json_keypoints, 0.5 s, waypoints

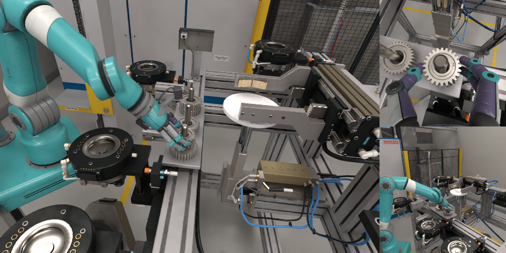R 322 -360 99, 61 -34 -71, -48 -88 1, 52, tips 0 -35 122, 10 32 123, -10 32 123. Camera 28 -703 471, 54 59 -60, 76 -64 6
{"arm": {"points": [248.8, -318.8, 184.1, 339.8, -327.7, 98.4, 305.1, -391.3, 98.8], "thumb": [0.0, -34.9, 121.9], "index": [9.7, 31.8, 123.0], "middle": [-9.7, 31.9, 122.7]}}

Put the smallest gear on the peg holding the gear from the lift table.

{"arm": {"points": [248.1, -318.0, 168.2, 335.5, -333.5, 82.5, 308.0, -383.9, 82.9], "thumb": [0.0, -3.0, 112.1], "index": [9.7, 3.4, 115.0], "middle": [-9.7, 3.7, 115.5]}}
